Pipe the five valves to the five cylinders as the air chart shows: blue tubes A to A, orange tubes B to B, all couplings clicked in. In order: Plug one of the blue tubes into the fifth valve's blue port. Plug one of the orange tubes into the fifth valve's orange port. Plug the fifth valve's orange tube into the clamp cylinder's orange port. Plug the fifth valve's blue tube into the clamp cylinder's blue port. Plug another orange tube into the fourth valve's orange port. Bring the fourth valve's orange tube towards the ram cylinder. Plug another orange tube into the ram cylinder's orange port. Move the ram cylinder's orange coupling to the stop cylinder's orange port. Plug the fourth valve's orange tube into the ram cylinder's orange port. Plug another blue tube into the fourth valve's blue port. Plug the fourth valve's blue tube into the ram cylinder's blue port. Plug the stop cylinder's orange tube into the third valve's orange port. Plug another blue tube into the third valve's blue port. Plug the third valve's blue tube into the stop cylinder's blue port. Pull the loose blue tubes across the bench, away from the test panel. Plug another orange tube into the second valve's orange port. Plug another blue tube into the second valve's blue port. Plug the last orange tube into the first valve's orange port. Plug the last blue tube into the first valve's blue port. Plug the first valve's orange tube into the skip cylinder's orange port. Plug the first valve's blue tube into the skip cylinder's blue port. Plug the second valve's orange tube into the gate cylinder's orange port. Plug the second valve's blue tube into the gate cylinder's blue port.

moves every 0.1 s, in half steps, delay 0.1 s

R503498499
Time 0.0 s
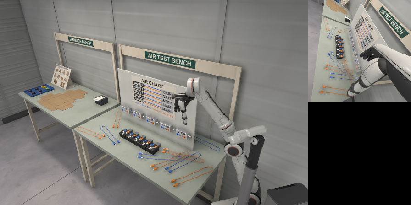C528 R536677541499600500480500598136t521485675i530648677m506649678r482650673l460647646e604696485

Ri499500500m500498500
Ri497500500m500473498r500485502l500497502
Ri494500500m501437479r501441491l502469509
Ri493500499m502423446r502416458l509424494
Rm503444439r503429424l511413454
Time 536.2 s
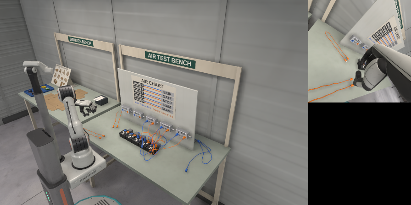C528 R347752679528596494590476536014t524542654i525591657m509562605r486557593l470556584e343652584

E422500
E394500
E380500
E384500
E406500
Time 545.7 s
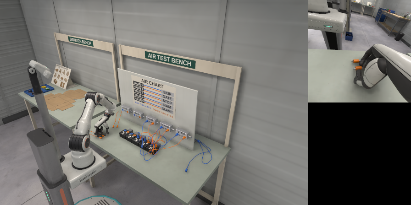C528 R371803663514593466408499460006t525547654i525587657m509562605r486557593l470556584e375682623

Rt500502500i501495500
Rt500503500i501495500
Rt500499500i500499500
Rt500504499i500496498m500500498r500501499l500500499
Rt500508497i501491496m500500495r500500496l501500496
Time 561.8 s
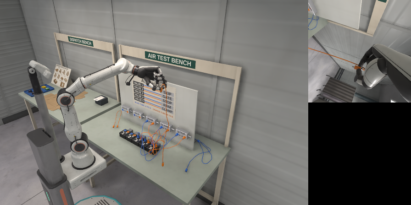C528 R506633549552538423583500556000t525551655i526580656m509565588r486561579l468560572e356643549

hold
hold
hold
hold
hold
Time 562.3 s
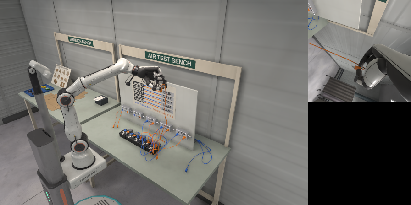C528 R506633549552538423583500556000t525550654i526579656m509565588r486561579l468560572e356643549

hold
hold
hold
hold
hold
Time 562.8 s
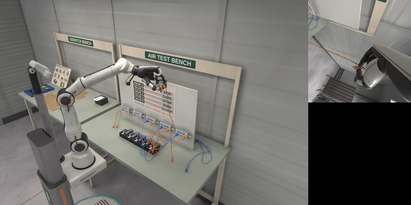C528 R506633549552538423583500556000t525550654i526579656m509565588r486561579l468560572e356643549

hold
hold
hold
hold
hold
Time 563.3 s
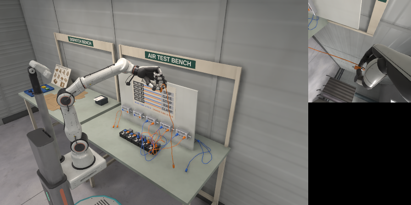C528 R506633549552538423583500556000t525550654i526579656m509565588r486561579l468560572e356643549

hold
hold
hold
hold
hold
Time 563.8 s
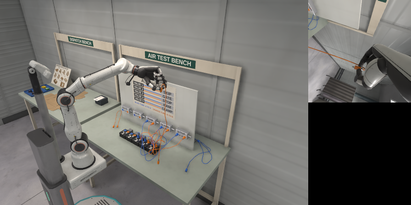C528 R506633549552538423583500556000t525550654i526579656m509565588r486561579l468560572e356643549

hold
hold
hold
hold
hold
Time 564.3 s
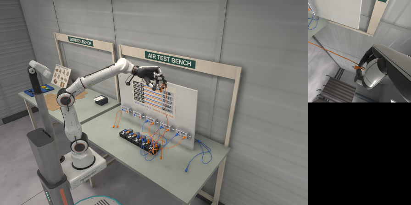C528 R506633549552538423583500556000t525550654i526579656m509565588r486561579l468560572e356643549

hold
hold
hold
hold
hold
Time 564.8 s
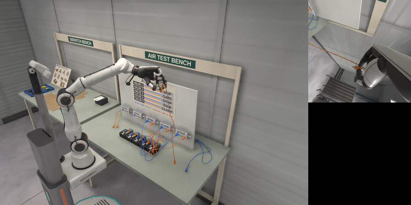C528 R506633549552538423583500556000t525550654i526579656m509565588r486561579l468560572e356643549

hold
hold
hold
hold
hold
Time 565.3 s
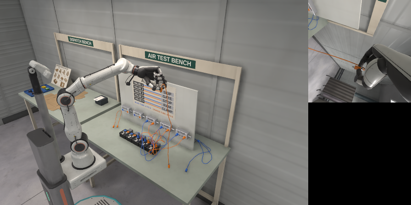C528 R506633549552538423583500556000t525550654i526579656m509565588r486561579l468560572e356643549

hold
hold
hold
hold
hold
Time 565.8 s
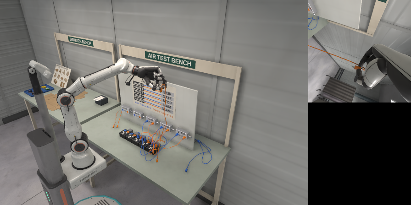C528 R506633549552538423583500556000t525550654i526579656m509565588r486561579l468560572e356643549

hold
hold
hold
hold
R498506499
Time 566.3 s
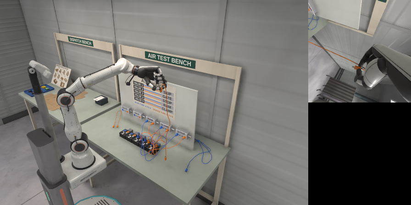C528 R506633549552538423583500556000t525550654i526579656m509565588r486561579l468560572e356643549

R498514499
R498524499
R498528499
R497530500
R497526500
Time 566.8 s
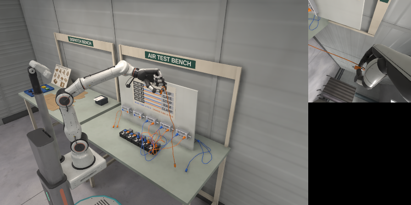C528 R506638549552537423583500556000t525550654i526579656m509565588r486561579l468560572e354644549

R500522500
R500520500t500509496
R498518499
R498518499
R500518500
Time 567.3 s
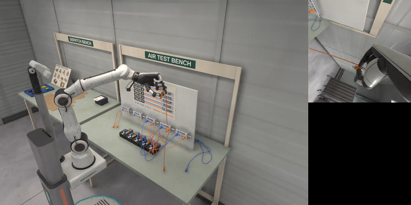C528 R506644549552537423583500556000t525550654i526579656m509565588r486561579l468560572e352644548

R500518500
R497518500
R497518500
R498518499
R500520500
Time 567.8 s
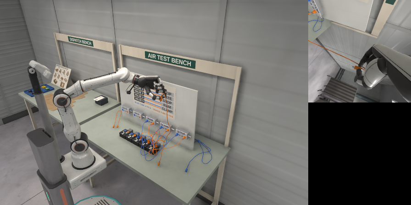C528 R506649549552537423583500556000t525550654i526579656m509565588r486561579l468560572e351644547

R498520499
R498518499
R498510499
R500504500
hold
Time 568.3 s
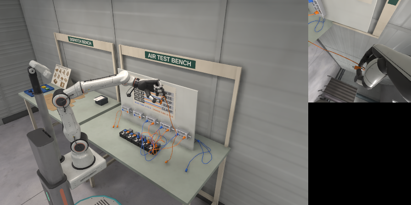C528 R506654549552537423583500556000t525550654i526579656m509565588r486561579l468560572e350644547

hold
hold
hold
hold
hold
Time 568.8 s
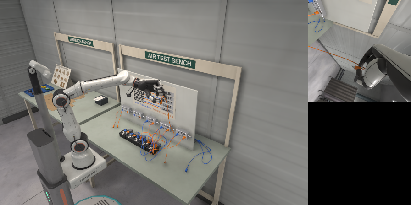C528 R506654549552537423583500556000t525550654i526579656m509565588r486561579l468560572e350644547

hold
hold
hold
hold
R490508515500498500500
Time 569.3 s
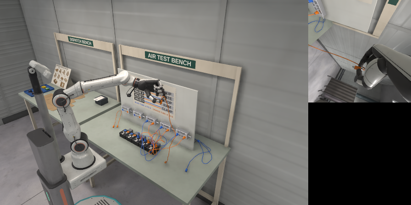C528 R506654549552537423583500556000t525550654i526579656m509565588r486561579l468560572e350644547

R481520531500494500500
R470532547501490498500
R461542558501486498500
R457548566501484498500t501510496i502490495
R456554570503484500500t501513494i503488493
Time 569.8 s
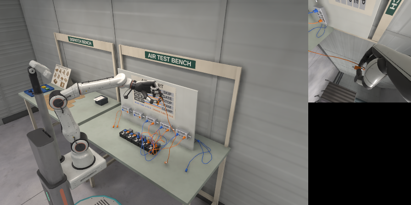C528 R501661559558537427579499562000t525550654i526579656m509565588r486561579l468560572e345645544

R456556570503484500500t501515493i503486492
R456558570503484500500t502517492i503484491
R455560572504484501500t502519491i503482490
R458562571503484503500t502521489i503481488
R459564570502484501500
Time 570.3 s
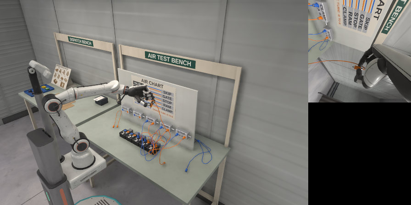C528 R489676579569537437569496573000t525551654i527579656m509565588r486561579l468560572e339647536

R459564567503486500500
R459566567503486500500t502520490m500499500
R459568567502484501500
R460570565502484501500
R463570562504486501500
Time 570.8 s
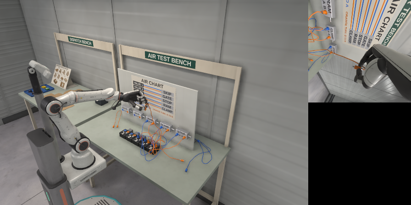C528 R478694598577537448557495582000t525551654i526579656m509564589r486561579l468560572e341648530

R463574562503486500500
R464572561502486501500
R464576558502486501500
R465578556503486500500
R466578555503488500500
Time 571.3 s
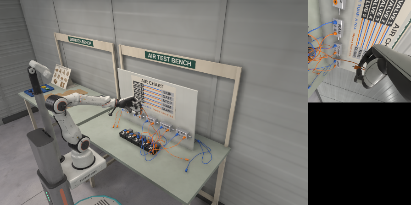C528 R468713616583537459546493588000t525551654i526579656m509564589r486561579l468560572e349646533

R466580555500488500500
R467582553500488500500
R469582552502488501500
R467584550502488501500
R468584549501488498500
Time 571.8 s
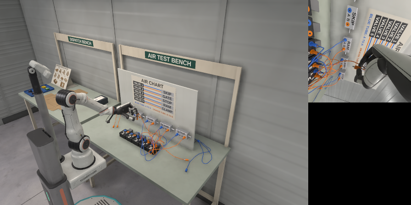C528 R459735632587537468537491592000t525551654i526579656m509564589r486561579l468560572e360643548

R471586546501490498500
R473586543502490501500
R477576535502492501500
R481566526500494500500
R489546517500496500500
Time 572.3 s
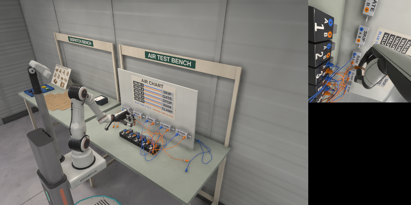C528 R452758645590537476529490595000t525551654i526579656m509564589r486561579l468560572e368647574

R494530508500496500500
R499516502
Rt501516492i503484491r500501499
R501500498t500512495i502488494m500501498r499501498l500500499
R500498497t500509496i502491496m500501499r499501499
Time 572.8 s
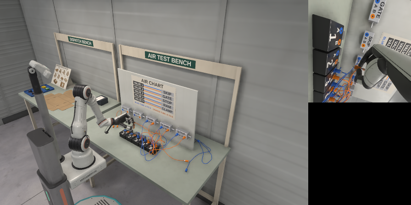C528 R450766648591536478527490596000t525551654i526579656m509564589r486561579l468560572e371650583

Rl501500500
Ri502491495m500500501r500500501
hold
hold
hold
R503498497
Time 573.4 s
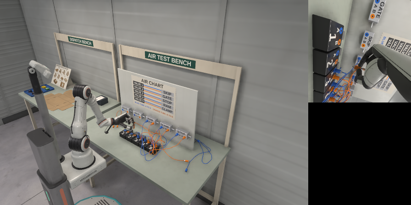C528 R450766648591536478527490596000t524551655i526579656m509565588r486562579l469560571e371650583

hold
hold
hold
R500512497
R500530497503500500500
R500546497504500498500
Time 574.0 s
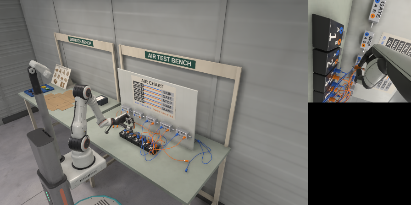C528 R450767647591536478527490596000t524551655i526579656m509565588r486562579l469560571e371650584

R500556497503500497500t501510495i502490494m500499501l501499501
R498552499t501513494i502488493
R498544499t502515493i503486492
R500528497t502517492i503484491
R501518496t502516492i503485491
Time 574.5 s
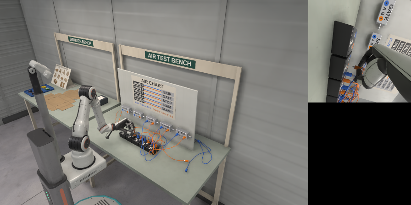C528 R450780648591535479527488596000t525551655i527579656m509564589r486562579l469559572e375658598

R500512497t501512494i500489494m500501499r500501499l500501499
R500510497t501509495i498492495r500500499
R501508498
R501508498t502511495i500491495l501500501
R500510497t503513494i501489494m500500501
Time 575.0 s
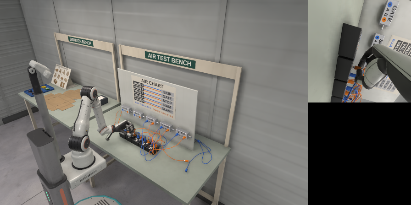C528 R450784648591535479527488596000t523550654i527579656m509565588r486562579l468560571e376661602

R500512497t505515493i502486493
Rt506517492i503485491
Rt507519491i503483490
Rt508521490i504481489
Ri499481489
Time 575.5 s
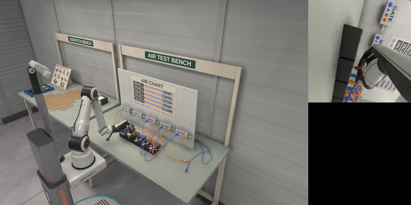C528 R450785648591536479527488596000t521552654i531579656m509565589r486561579l469560572e377662602

hold
Rt510520490
hold
hold
R501498498
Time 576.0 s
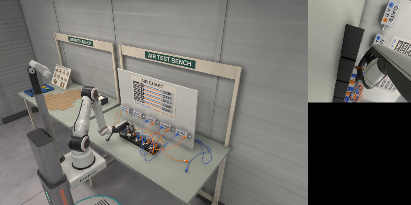C528 R450785648591535479527488596000t521552654i526579657m509565589r486561579l469560572e377662603

R500494500
R500490500
R499490502
R500490500t507518490i504483489
R500492500t506514493i503487492m500500499l500500499
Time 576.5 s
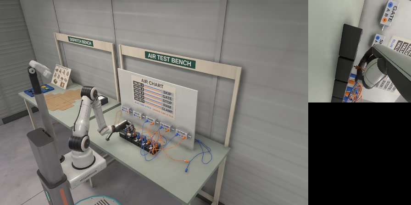C528 R450784648591535479527488596000t523552654i526579657m509565589r486561579l469560572e376661602

R500494497t506510496i502491495m500500498r500501498
R500496497t505509496i502492495m500500499r500501499
Ri501491495l501500500
Rr500500501
Rt502509497m500500501l501500501
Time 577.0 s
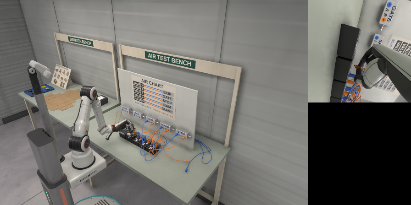C528 R450783648591535479527488596000t527551654i526580657m509565588r486562578l468560571e376660601

hold
hold
R499498494496500499500
R500500490493500499500
R500500490490500500500
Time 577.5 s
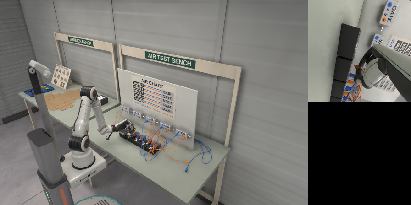C528 R450783648591535479527489596000t527551655i526580657m509565588r486562579l468560572e376660601

R502502491490500500500
R501504496492500501500
R500508497494500501500
R500508497
R500506497
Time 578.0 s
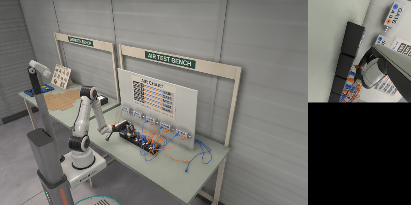C528 R450784646591533476526497596000t527551655i526580657m509565589r486562579l468560572e376660601

R501506498t501511495i502489494
R502506501t501513493i503487492
R503504503t502515493i503485491
R502504501t503517492i504483490
R502506501t504519491i504481489
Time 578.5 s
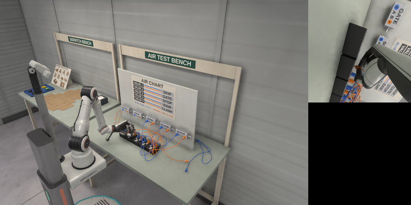C528 R450785647591533476527497596000t525552654i526580656m509565589r486562579l468560572e376661602

Rt504519490i504480488l501499500
R501506498
R501504498
hold
hold
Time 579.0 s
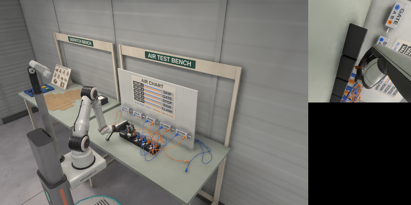C528 R450786648591533476527497596000t524552654i526579656m509565589r486562579l469559572e376662602

R501508498
R503512497
R503514497
R503516497
R503518497t504520490
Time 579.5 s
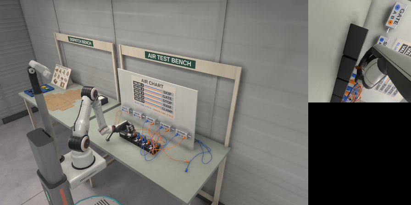C528 R450786648591533476527497596000t523552654i526580656m509565589r486562579l469559572e376662603

R504518495
R504516495
R505516494
R505516494
hold
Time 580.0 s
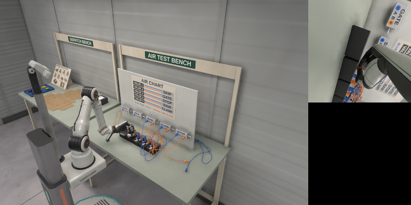C528 R450788648591533476527496596000t521552654i526580656m509565589r486562579l469559572e377663605

hold
R504510495t503510496i502490495
R504508495t501500500i500499500
R501504496t500499500i500501500
R501502496t501498500i500502500
Rt501498500i500502500
Rt501497500i500502500
